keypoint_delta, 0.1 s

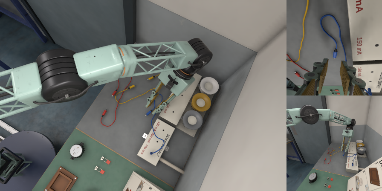R 83 892 252, -42 83 -38, 67 0 -74, 34. Base. Camera 969, 4 94 33, 100 -4 0

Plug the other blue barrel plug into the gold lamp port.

R495527495509499489487499512 B500500500
